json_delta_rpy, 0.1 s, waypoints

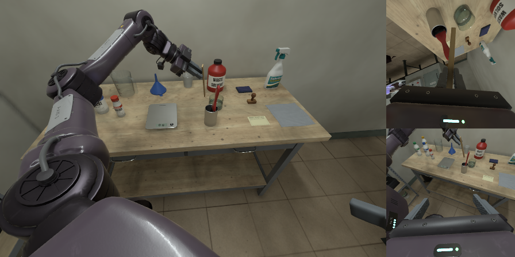R 347 -80 399, 25 76 -60, 95 -30 1, 110. L 619 436 290, 57 -56 -61, 82 41 39, 15. Camera 118 53 595, 54 45 -71, 64 -77 0

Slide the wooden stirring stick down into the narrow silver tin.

{"right": {"position": {"x": -0.3, "y": -0.8, "z": -0.4}, "rotation": {"roll": 0.1, "pitch": -0.1, "yaw": 0.0}}, "left": {"position": {"x": -0.3, "y": 0.1, "z": -3.5}, "rotation": {"roll": -5.9, "pitch": 5.6, "yaw": 5.6}, "grip": 0.00}}
